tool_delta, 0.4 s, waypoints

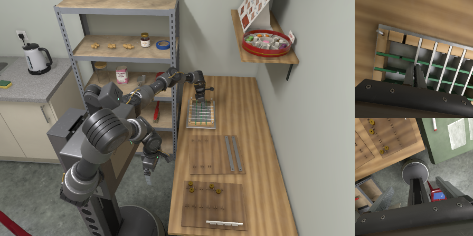R -111 937 711, 0 100 0, -25 0 -97, 110. L 189 1229 1536, 21 98 -2, -8 0 -100, 4. Base. Camera 1268, -1 66 75, 100 1 0

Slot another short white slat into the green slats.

R500500500 L500500501500500500511 B500500500
